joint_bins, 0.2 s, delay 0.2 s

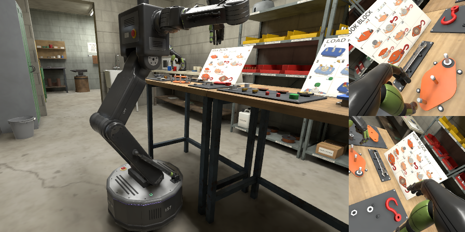R joints 84 76 -53 136 91 -82 35, 356 -231 1126, 0 0 -100, 89 45 0, 96, tips 15 -12 123, 21 106 124, 4 106 125, -13 107 122, -28 104 102. L joints 57 62 -58 125 67 -64 24, 425 179 971, -3 -4 -100, -81 59 0, 45, tips 15 -17 124, 24 -75 125, 6 -77 125, -10 -40 66, -22 -39 60. Torso joints 443. Base. Camera -593 -1010 996, 62 74 -26, 77 -64 1

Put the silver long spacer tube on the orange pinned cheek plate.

128 128 128 128 128 128 128 255 128 128 128 128 128 128 128 128 128 128 128 128 128 128 128 122 143 131 113 145 141 99 99 128 127 128 128 126 128 128 129 128 128 127 128 129 128 128 128 128 128 128
